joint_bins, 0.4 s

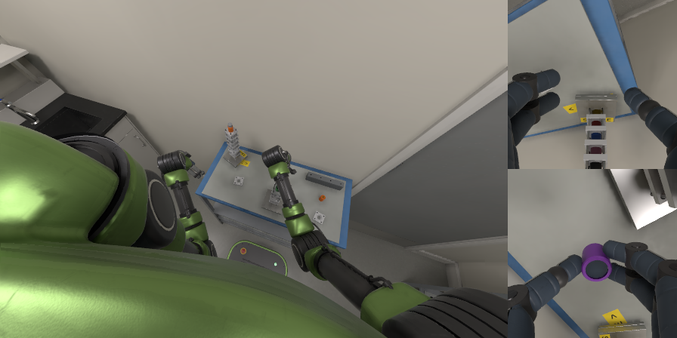R joints -38 16 87 -35 -84 -120, 526 45 135, -1 -1 -100, -91 42 0, 17, tips 0 -16 145, 12 18 146, -12 18 146. L joints 41 -13 128 1 -71 -155, 384 432 183, 26 -16 -95, 50 86 0, 58, tips 0 38 145, 12 -37 146, -12 -37 147. Torso joints 772. Base. Camera 95 24 910, 46 17 -87, 34 -94 0

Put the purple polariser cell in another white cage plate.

100 143 96 133 154 119 5 128 128 128 128 128 128 128 128 128 128 128 128 128 128 128 117 128 128 128 128 128 128 128 128 128 128 128 128 128
